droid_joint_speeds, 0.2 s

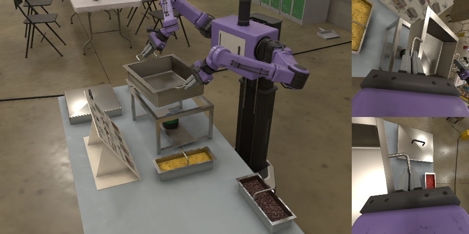R joints 142 43 53 120 49 103 34, 519 -239 342, 53 -42 -74, -12 -90 42, 7. L joints 91 63 106 105 82 77 22, 566 186 341, 40 -54 -74, -9 -83 56, 7. Torso joints 734. Base. Camera 1472 1359 1092, -50 -69 -52, -81 59 -2

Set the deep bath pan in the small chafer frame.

[-0.11, -0.20, 0.05, 0.12, -0.03, 0.14, 0.38, 1.00, -0.11, 0.05, -0.03, -0.13, 0.19, -0.03, -0.39, 1.00, 0.000, 0.000, 0.000, 0.00]
